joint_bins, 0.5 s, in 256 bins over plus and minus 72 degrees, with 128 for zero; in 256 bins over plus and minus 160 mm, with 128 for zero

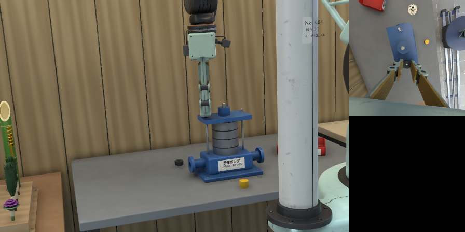R joints -4 43 93 0 44 -66, 860 63 228, 0 0 -100, -94 34 0, 28. Torso joints 164. Camera -583 512 536, 95 -23 -21, -24 -97 -6

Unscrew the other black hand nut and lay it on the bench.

128 128 128 128 128 50 27 128
